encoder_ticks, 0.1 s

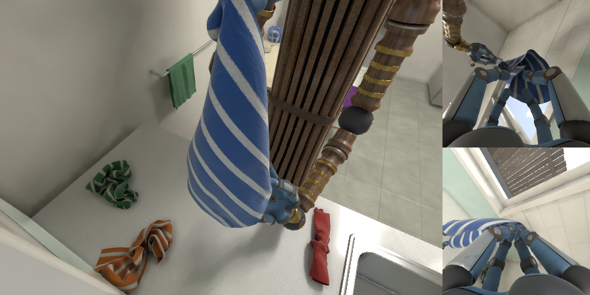R joints -17 53 -25 122 -14 -114 97, 700 96 1630, 90 13 -42, 26 -93 26, 0, tips 0 -11 181, 9 3 183, -4 8 183, -11 -5 181. L joints 30 6 -34 68 163 -82 -117, 655 140 1249, 39 -36 85, 28 -83 -48, 44, tips 0 32 179, 32 0 179, 0 -32 179, -31 0 179. Torso joints 637. Camera 936 250 1701, -53 -40 -75, -61 79 0
1849,2647,1759,3441,1886,749,3148,0,0,-11,181,9,3,183,-4,8,183,-11,-5,181,2391,2113,1655,2825,3907,1114,717,44,0,32,179,32,0,179,0,-32,179,-31,0,179,637

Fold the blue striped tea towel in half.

1848,2650,1760,3441,1886,745,3148,0,0,15,165,-29,0,158,0,-30,158,24,0,157,2262,2119,1788,2811,3908,1096,735,43,0,31,179,32,0,179,0,-32,179,-32,0,179,636
